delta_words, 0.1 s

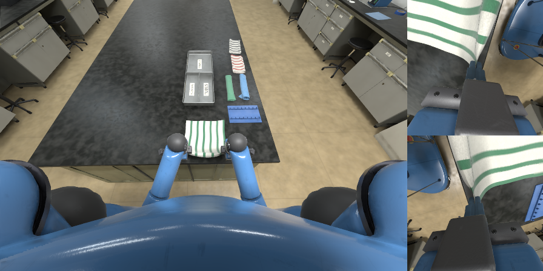R 128 687 285, 0 98 20, 0 -20 98, 3. L -102 688 283, 0 98 20, 1 20 -98, 3. Base. Head 0 60. Camera 1569, 0 87 50, 100 0 0

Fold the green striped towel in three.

R away 2 tipaway 0 close 1 L away 2 close 1 B500500500
